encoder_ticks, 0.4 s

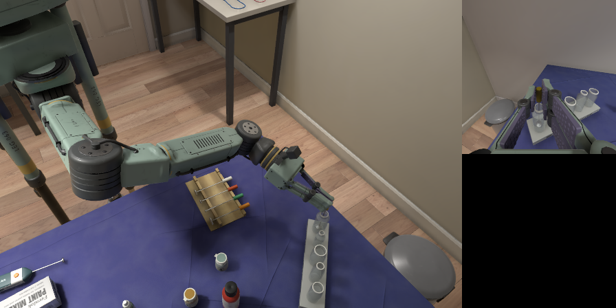R joints 18 102 -106 103 -159 72 104, 892 283 144, 95 10 -28, 10 -100 -1, 10. Torso joints 585. Base. Camera 1027 -198 802, -45 50 -74, 74 68 0
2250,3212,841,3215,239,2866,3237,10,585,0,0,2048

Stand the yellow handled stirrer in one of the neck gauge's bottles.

2248,3202,835,3212,229,2866,3240,20,585,0,0,2048
